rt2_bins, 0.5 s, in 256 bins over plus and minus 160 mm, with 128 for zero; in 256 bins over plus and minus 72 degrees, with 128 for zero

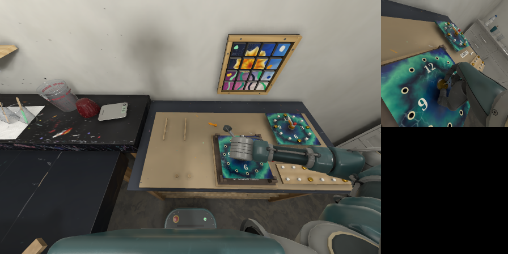R 376 -261 856, 1 1 -100, 41 -91 0, 12, tips 17 28 107, 19 65 108, 6 46 62, -10 43 56, -22 42 51. Base. Head 0 54. Camera 126 -5 1440, 59 0 -81, 0 -100 0

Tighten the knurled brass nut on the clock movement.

0 128 130 128 128 128 83 255 128 128 128 128 128 128 128 128 128 128 128 128 128 128 128 128 128 128 128 128
